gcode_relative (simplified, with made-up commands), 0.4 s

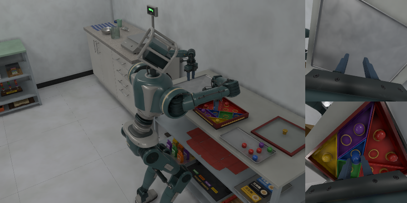R 467 -85 74, 0 -1 -100, 44 90 -1, 28. L 519 281 132, 1 0 -100, 98 20 1, 43. Base. Camera -672 -1299 1118, 40 76 -52, 87 -49 -5

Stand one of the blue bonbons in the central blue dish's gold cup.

T1 G91 G1 X-0.6 Y-2.0 Z-6.5 A0.0 B0.0 C0.0 S25.3
